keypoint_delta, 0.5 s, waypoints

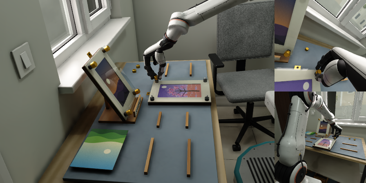R 35 561 1218, 1 100 -2, -78 2 63, 13, tips 20 48 176, 34 80 178, 9 83 178, -14 61 80, -31 59 72. Base. Camera 632, -5 47 88, 99 10 0

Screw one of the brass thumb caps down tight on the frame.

R499502501474500500523500499t504516495i499494498m500492498r500500500l501500500 B500500500
